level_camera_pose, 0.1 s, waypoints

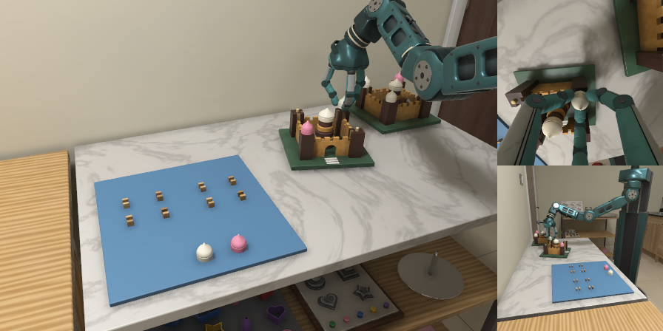R 244 411 992, 1 100 0, 87 -1 -49, 23, tips 0 -19 152, 17 10 152, -17 10 152. Base. Camera 514, 0 52 85, 100 0 0
R561603498501600500587499451023t500500500i500500500m500500500 B500500500

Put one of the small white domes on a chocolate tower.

R561605498501600500587499451008t500506497i492496497m508496497
